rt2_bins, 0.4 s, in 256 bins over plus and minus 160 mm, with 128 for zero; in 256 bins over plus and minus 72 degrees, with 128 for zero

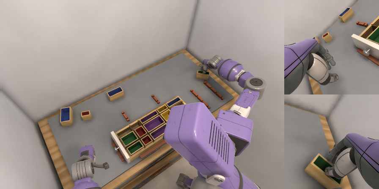R 257 -764 74, -1 -1 -100, 37 -93 0, 17, tips 15 31 124, 23 63 126, 6 63 125, -10 40 66. L 569 140 185, 0 0 -100, -71 71 0, 20, tips 14 -29 124, 21 -66 126, 4 -62 126, -10 -40 66. Base. Camera 236 286 1104, 26 -52 -81, -90 -45 0

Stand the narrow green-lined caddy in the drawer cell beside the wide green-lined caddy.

0 128 128 128 128 128 128 255 130 144 123 126 120 126 127 120 124 128 128 128 128 128 128 128 128 128 204 128 128 128 128 128 128 128 128 128 128 128 128 128 128 128
